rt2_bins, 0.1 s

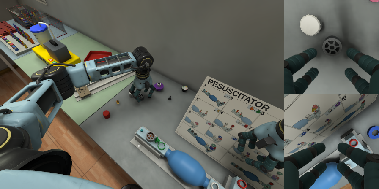R 363 -203 171, 0 1 -100, -80 -60 -1, 18, tips 19 -17 131, 19 17 131, -19 17 131, -19 -17 131. L 522 213 48, 0 0 -100, 82 -58 0, 45, tips 19 30 131, 19 -30 131, -19 -30 131, -19 30 131. Base. Camera 123 32 583, 58 27 -77, 42 -91 0

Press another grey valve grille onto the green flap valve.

0 128 128 128 128 128 128 213 128 128 128 128 128 128 128 128 128 128 128 128 128 128 121 128 128 128 153 128 128 128 128 128 128 128 128 128 128 128 128 128 128 128
